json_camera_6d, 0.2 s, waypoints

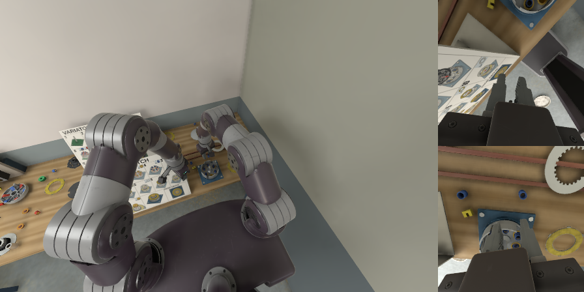R -74 55 949, 0 57 82, 80 -49 34, 30. L -179 147 761, 0 57 82, 75 54 -38, 19. Base. Camera 1755, 0 -57 -82
{"right": {"position": [-0.074, 0.055, 0.949], "rotation": [-0.597, -0.657, 0.461, 0.802, -0.490, 0.342], "gripper": 0.030}, "left": {"position": [-0.179, 0.147, 0.761], "rotation": [0.660, -0.616, 0.430, 0.751, 0.542, -0.377], "gripper": 0.019}, "base": [0.000, 0.000, 0.000]}

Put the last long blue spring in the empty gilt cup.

{"right": {"position": [-0.069, 0.046, 0.962], "rotation": [-0.465, -0.725, 0.509, 0.886, -0.381, 0.266], "gripper": 0.030}, "left": {"position": [-0.180, 0.147, 0.761], "rotation": [0.660, -0.615, 0.431, 0.751, 0.542, -0.377], "gripper": 0.019}, "base": [0.000, -0.001, 0.000]}
